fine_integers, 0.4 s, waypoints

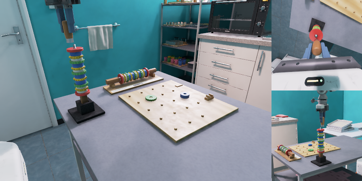R 399 313 340, 1 1 -100, 41 -91 0, 27. Base. Camera 227 -328 389, 51 75 -42, 81 -58 -4
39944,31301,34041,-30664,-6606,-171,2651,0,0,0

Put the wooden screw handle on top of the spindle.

39967,31449,33948,-30650,-6563,-135,0,-43,-4,6
